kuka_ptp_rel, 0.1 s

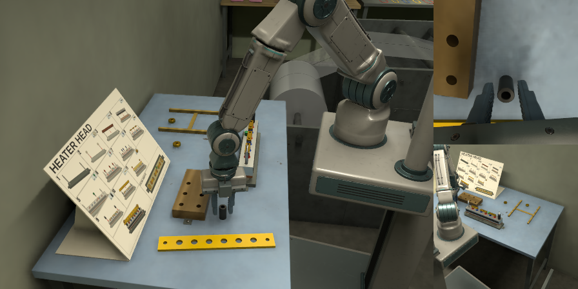R joints -54 42 -11 115 17 24 95, 381 325 32, 0 0 -100, -90 -43 -1, 31. Torso joints 550. Base. Camera 162 1023 702, 27 -80 -54, -95 -32 -1

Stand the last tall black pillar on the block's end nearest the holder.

GRIP(0.0)
